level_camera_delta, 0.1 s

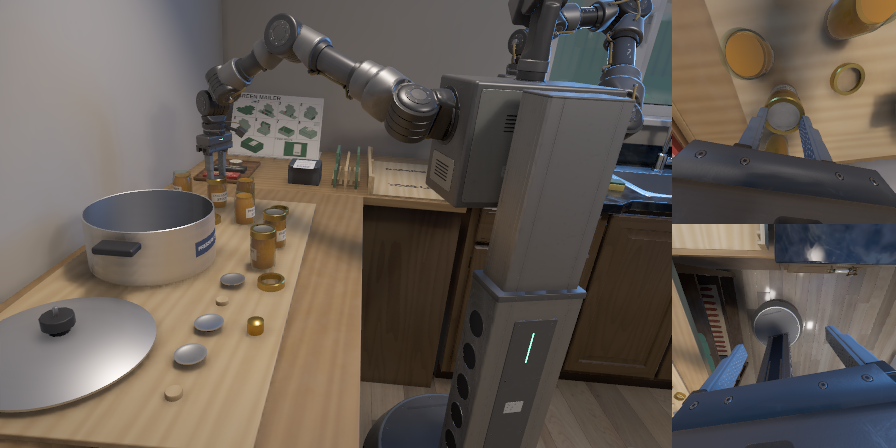R 536 173 1371, -1 100 0, 98 1 19, 110. L -338 389 1316, 1 100 -1, -42 0 -91, 44. Base. Camera 508, 2 37 93, 100 -7 0

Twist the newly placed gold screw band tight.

R494500502500500499500 L495506502500489499499 B500500500
